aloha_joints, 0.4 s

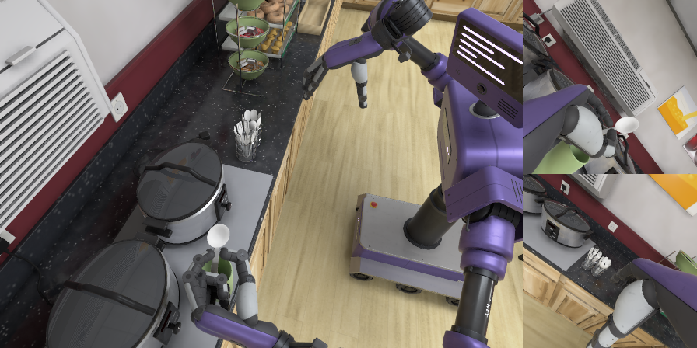R joints 132 0 -62 87 76 -116 81, 654 111 245, 0 0 -100, 100 0 0, 168, tips 26 -19 216, 37 182 218, 7 183 219, -22 184 213, -49 181 180. L joints 35 73 10 80 141 -39 25, 847 778 240, 47 -88 12, -86 -48 -15, 0, tips 29 -63 196, 32 -99 198, 11 -79 110, -17 -76 98, -39 -74 88. Torso joints 172. Camera 660 1050 925, 17 -60 -78, -96 -28 1
[0.618, 1.275, 0.177, 1.401, 2.464, -0.685, 0.444, 0.00, 0.029, -0.063, 0.196, 0.032, -0.099, 0.198, 0.011, -0.079, 0.110, -0.017, -0.076, 0.098, -0.039, -0.074, 0.088, 2.306, -0.003, -1.090, 1.512, 1.331, -2.031, 1.408, 1.00, 0.026, -0.019, 0.216, 0.037, 0.182, 0.218, 0.007, 0.183, 0.219, -0.022, 0.184, 0.213, -0.049, 0.181, 0.180, 0.172]

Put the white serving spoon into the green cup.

[0.665, 1.283, 0.161, 1.330, 2.422, -0.770, 0.562, 0.00, 0.031, -0.073, 0.191, 0.033, -0.089, 0.193, 0.011, -0.079, 0.110, -0.018, -0.076, 0.097, -0.038, -0.074, 0.089, 2.306, -0.003, -1.090, 1.511, 1.331, -2.031, 1.407, 1.00, 0.026, -0.018, 0.216, 0.037, 0.182, 0.218, 0.007, 0.183, 0.219, -0.022, 0.184, 0.213, -0.049, 0.181, 0.180, 0.172]
